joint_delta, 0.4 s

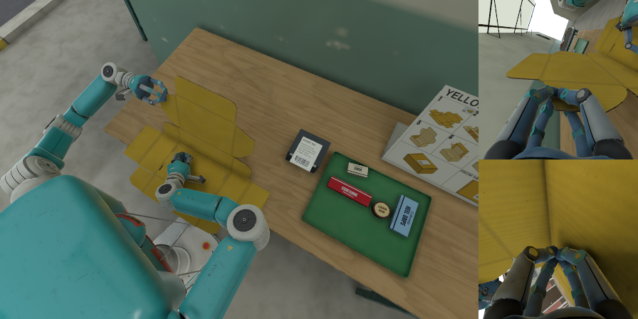R joints 88 9 -97 106 11 -66 -20, 388 170 818, 62 60 -51, -79 45 -43, 5, tips 0 -9 123, 3 0 122, 0 9 124, -7 0 124. L joints 17 55 5 101 136 -63 0, 463 297 999, 29 -96 0, -87 -26 -43, 1, tips 0 6 122, 7 0 123, 0 -8 122, -9 0 122. Torso joints 350. Base. Camera 312 -251 1632, 25 29 -92, 71 -70 -4

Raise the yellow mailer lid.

R489498494496488506508495t500502498i501500499m500494497r507500496 L400478570641472522389499t501479485i467503470m502524482r528503478 T499 B500500500
